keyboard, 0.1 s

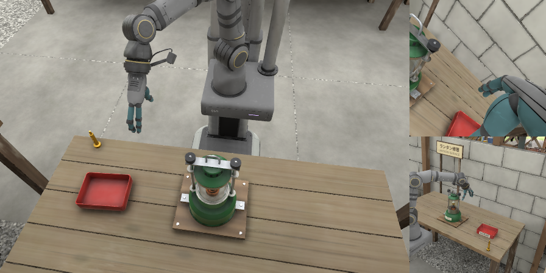R -175 544 483, 0 100 0, -23 0 -97, 81, tips 13 -18 99, 18 91 103, 3 92 104. Base. Camera 868, -2 80 60, 100 2 0

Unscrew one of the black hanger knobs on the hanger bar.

> d21 r7 s10 e1 thumb 0 3 1 index 0 -3 0 middle 0 -4 0
